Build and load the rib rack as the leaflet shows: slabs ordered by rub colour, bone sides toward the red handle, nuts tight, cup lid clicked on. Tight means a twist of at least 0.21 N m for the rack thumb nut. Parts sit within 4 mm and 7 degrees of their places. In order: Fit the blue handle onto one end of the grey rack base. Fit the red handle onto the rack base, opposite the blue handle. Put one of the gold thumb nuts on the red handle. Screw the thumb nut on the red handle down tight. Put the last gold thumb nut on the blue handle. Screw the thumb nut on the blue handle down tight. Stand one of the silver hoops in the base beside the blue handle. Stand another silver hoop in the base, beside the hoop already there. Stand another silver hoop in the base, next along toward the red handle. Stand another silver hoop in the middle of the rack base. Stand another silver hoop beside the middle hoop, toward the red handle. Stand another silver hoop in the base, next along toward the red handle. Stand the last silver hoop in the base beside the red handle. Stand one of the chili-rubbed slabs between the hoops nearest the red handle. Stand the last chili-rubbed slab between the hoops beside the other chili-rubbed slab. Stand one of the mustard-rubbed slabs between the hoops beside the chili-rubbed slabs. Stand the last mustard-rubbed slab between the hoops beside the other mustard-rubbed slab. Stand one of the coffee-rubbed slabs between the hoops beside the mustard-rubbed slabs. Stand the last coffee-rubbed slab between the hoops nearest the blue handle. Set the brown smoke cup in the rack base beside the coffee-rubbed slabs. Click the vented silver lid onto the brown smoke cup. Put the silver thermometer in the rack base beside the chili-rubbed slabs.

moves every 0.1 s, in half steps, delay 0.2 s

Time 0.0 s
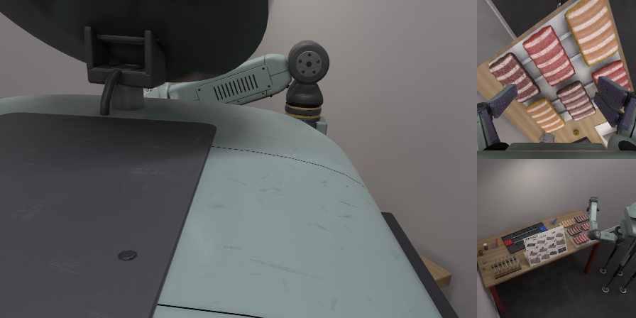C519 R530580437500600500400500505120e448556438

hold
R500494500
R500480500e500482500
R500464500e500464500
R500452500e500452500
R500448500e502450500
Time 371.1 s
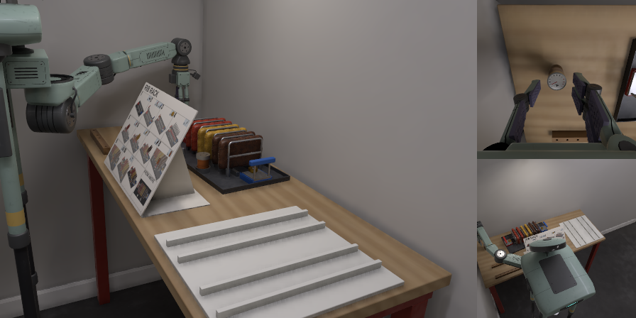C519 R444601703500600499546500411054e377558645

R500514500
R500526498
R500532498
R500528500
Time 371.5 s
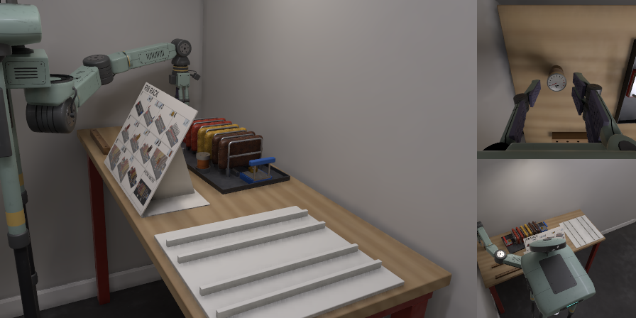C519 R444604703500600500546500411054e376559646

R500518500
hold
hold
R500500500500500500460
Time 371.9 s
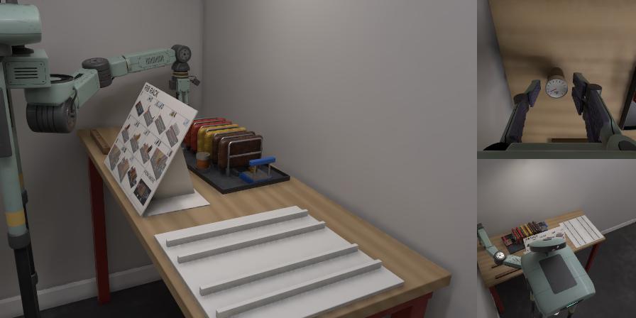C519 R444607703500600500546500411054e375561646

R500500500500500500460
R500500500500500500460
R500500500500500500460
R500500500500500500460
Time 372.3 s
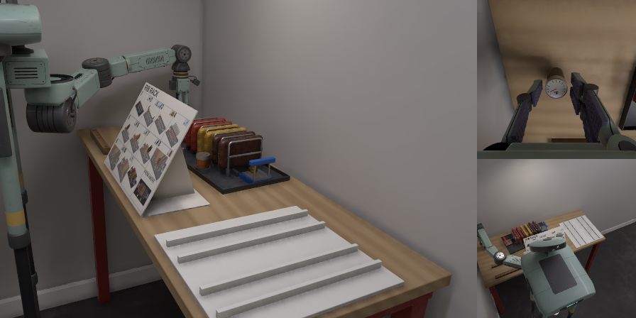C519 R444607703500600500546500411040e375561646

hold
hold
hold
hold
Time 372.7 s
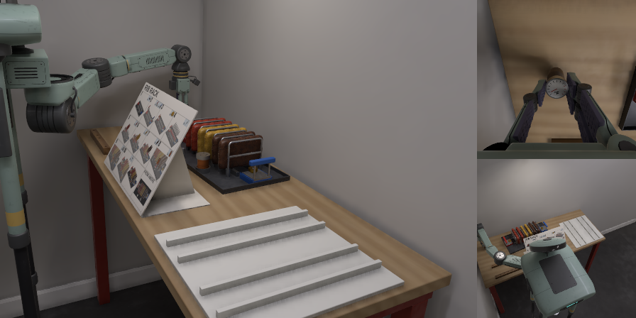C519 R444607703500600500546500411034e375561646

hold
R500470500
R500440500
R499414496
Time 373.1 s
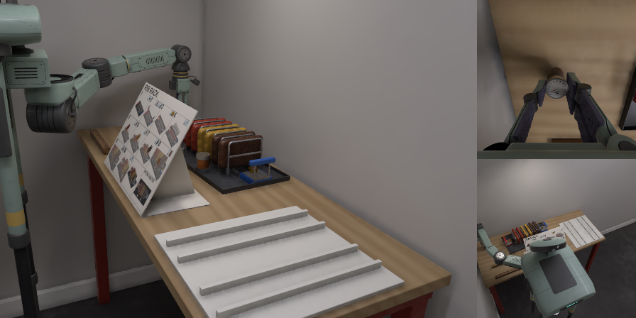C519 R444604703500600500546500411033e376560646

R499404489500498500500
R493404469
R487414445500498500500
R479438419500498500500
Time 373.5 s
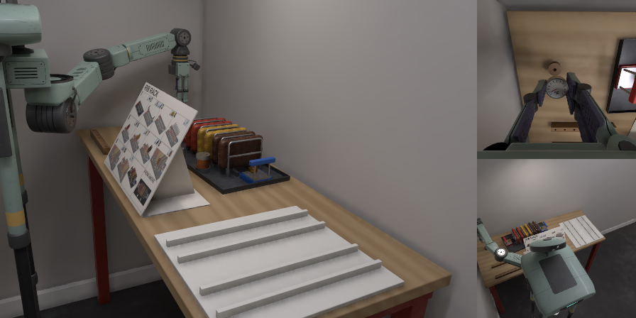C519 R444587700500600500547500412033e378550643

R475470401498498501500
R475496393498498501500
R477512387498496501500
R483520387
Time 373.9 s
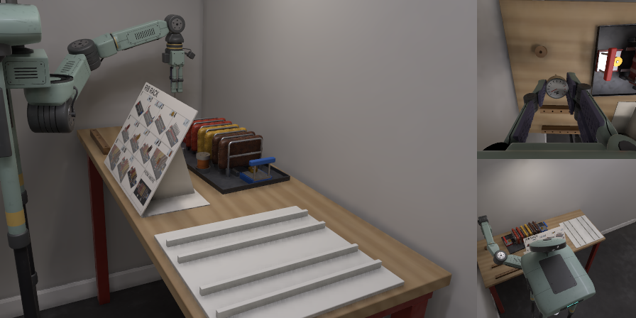C519 R439578681500600501548501412033e362545642

R493524387
R505524388496498499500
R513524390
R526524387
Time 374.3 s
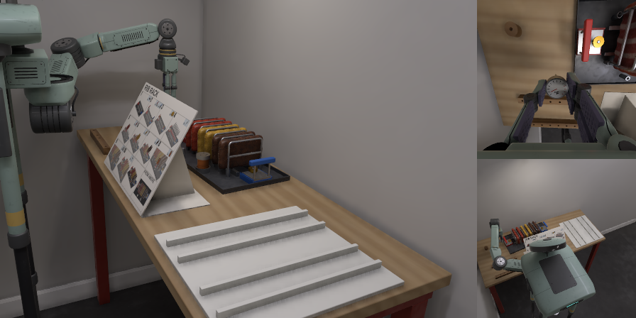C519 R437582657500600501550501413033e352545640

R536524389498498501500
R545524394
R551524395498498500500
R552522399
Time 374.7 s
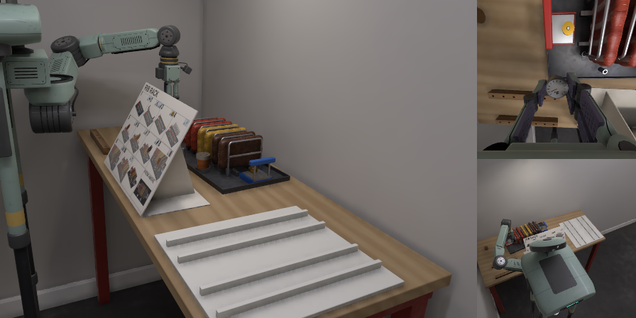C519 R444587634499600501551501414033e356543640

R551524401499498498500
R541534426
R526540453498498500500e538528512
R512528476e523534514
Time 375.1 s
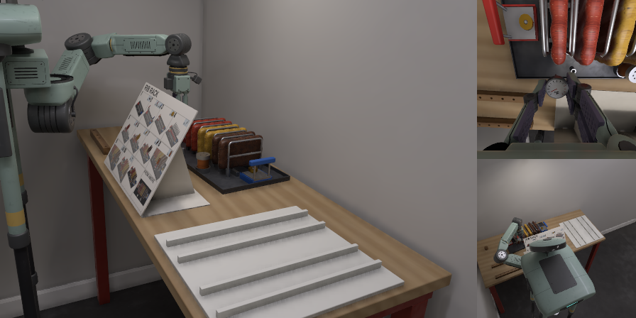C519 R454593615500600501552501415033e368540640

R504510493
hold
hold
hold
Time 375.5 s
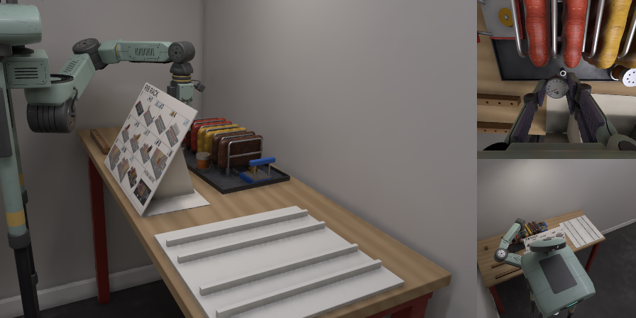C519 R456596612500600500553500415033e371545642

R503502497500500498500
R504502491
R507502489499500498500
R507502489499500498500
R506502491499500496500
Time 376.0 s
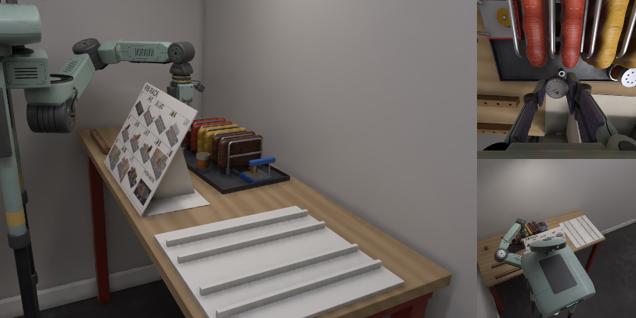C519 R457597611501600500553500415033e372545642

R504502491
R503506495
R503510497
R500512498
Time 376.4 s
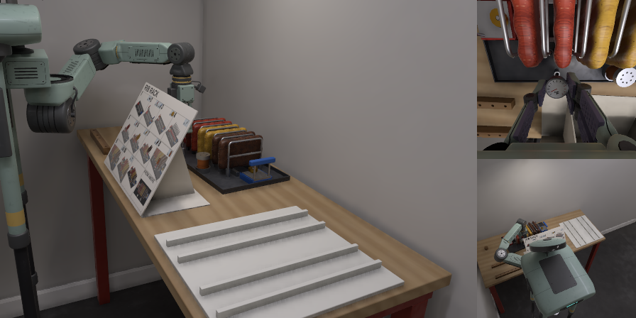C519 R458597609503600500553498415033e372545642

R500512500
R500512500
R500512500
R500512500
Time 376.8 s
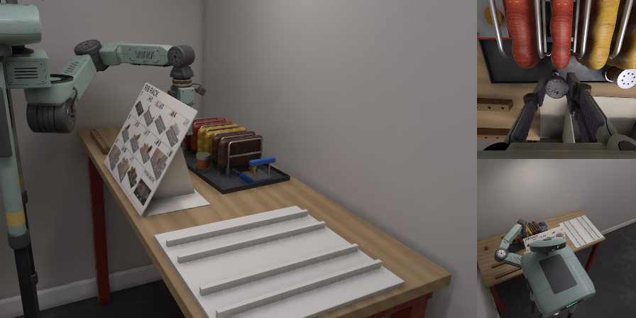C519 R458600608503600500553498415033e372546642

R500510500
R500510500
R500512500
R500512500
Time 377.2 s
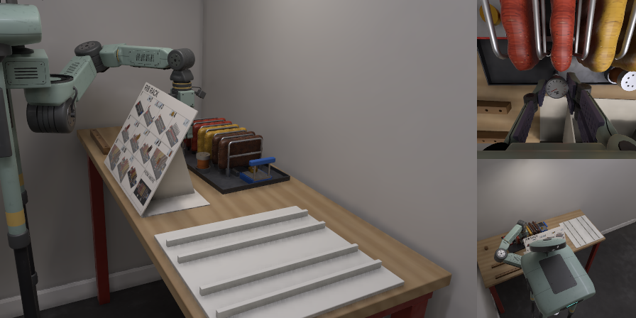C519 R458602608503600499553498415033e372547643

R500512500
R500512500
R500512500
R500510500
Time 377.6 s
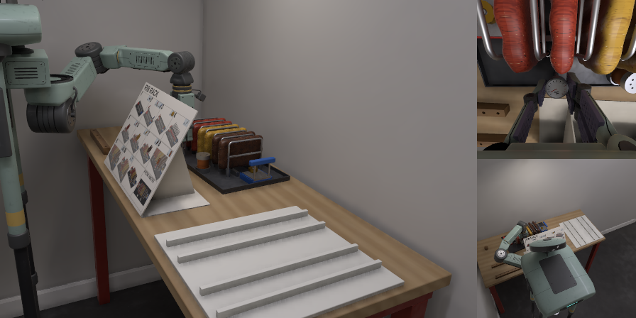C519 R458605608503600500553498415033e372548643

R500506500
hold
hold
R500502500500500500515
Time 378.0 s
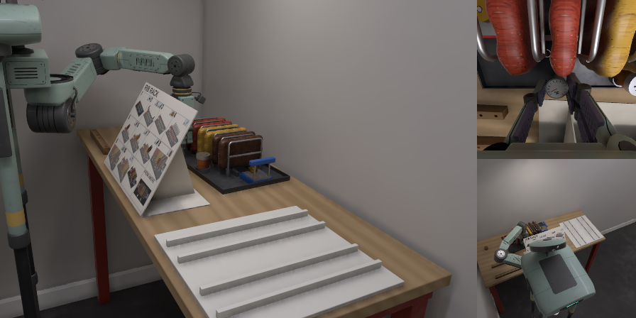C519 R458606608503600500553498415033e372549643

hold
R500502500
hold
hold
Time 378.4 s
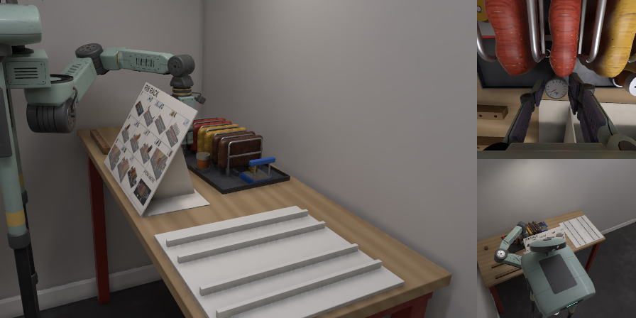C519 R458607608503600500553498415048e372549643

hold
hold
hold
hold
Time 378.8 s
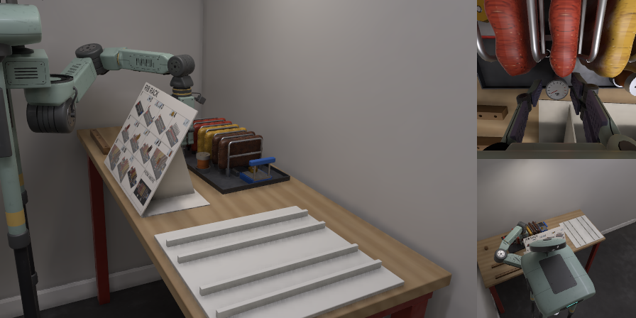C519 R458607608503600500553498415048e372549643

R500472500500500500503
R498444500500500500513
R493428494
R485428492500500500519
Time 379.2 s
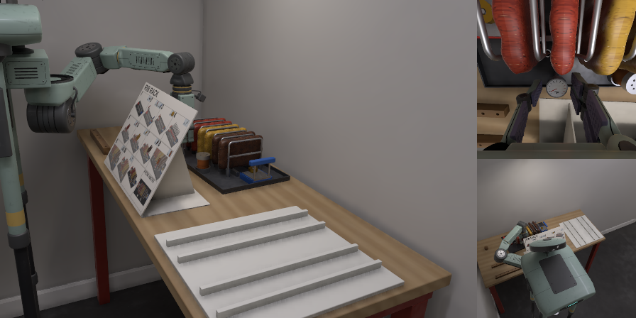C519 R458601608503600500553498415054e372546642

R478426488
R475426485500500500519
R471426483
R469426482500500502517
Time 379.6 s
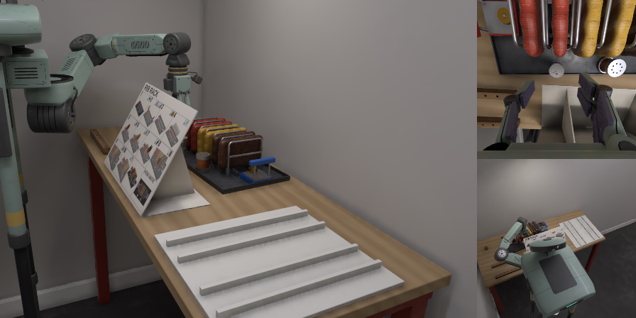C519 R454586606504600500553498415079e369540639

R471430483
R477442486
R485466492
hold
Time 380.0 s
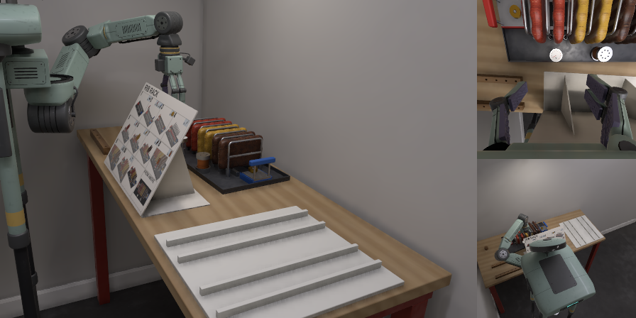C519 R448571602503600500553498415096e365533636

R500500500
hold
R500500500
hold
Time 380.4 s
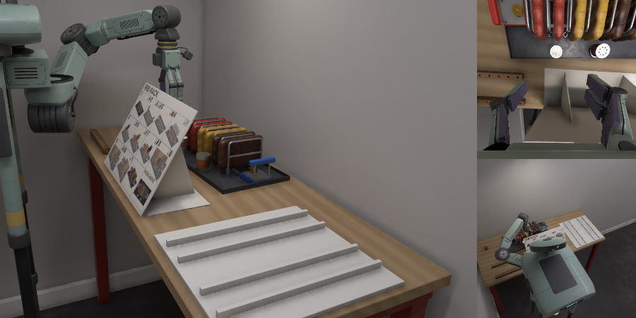C519 R447569602503600499553498415096e365533636

hold
hold
hold
hold
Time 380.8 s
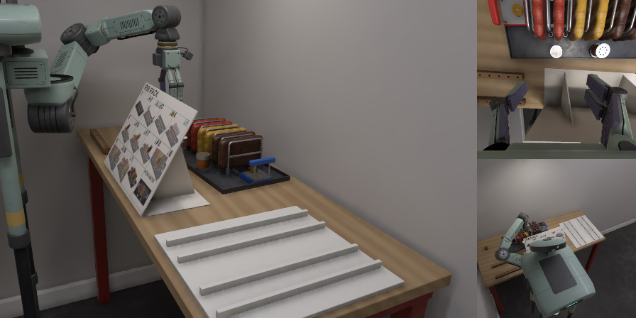C519 R447569602503600499553498415096e365533636

hold
hold
hold
hold
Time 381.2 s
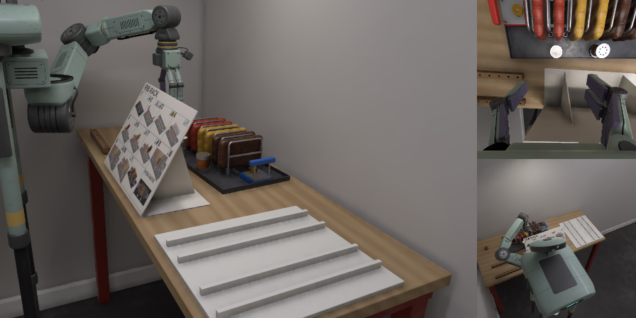C519 R447569602503600499553498415096e365533636

done
